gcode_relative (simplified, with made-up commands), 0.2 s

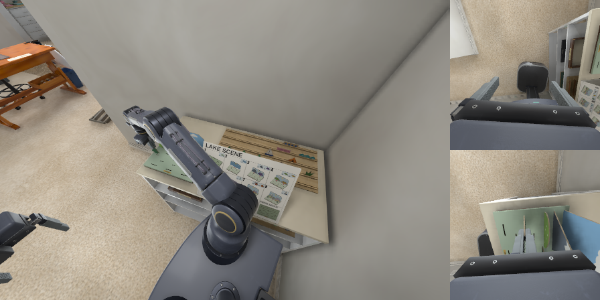R 655 -310 926, 0 0 -100, 21 -98 0, 2. L 420 150 1153, 0 0 -100, 0 -100 0, 110. Base. Head -58 52. Camera 14 -64 1589, 33 -53 -79, -85 -53 0

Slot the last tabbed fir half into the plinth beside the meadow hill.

T1 G91 G1 X0.4 Y0.6 Z-7.6 A0.0 B0.0 C0.0 S0.4
